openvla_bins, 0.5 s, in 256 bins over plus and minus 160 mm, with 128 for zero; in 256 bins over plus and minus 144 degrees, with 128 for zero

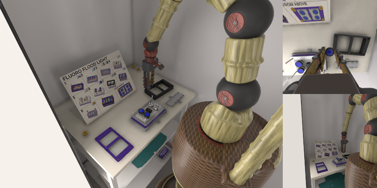R 51 -59 1066, 0 75 67, 66 -50 56, 33. Base. Camera 775, 0 -75 -66

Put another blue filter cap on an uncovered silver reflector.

133 185 74 128 128 128 46 128 128 128
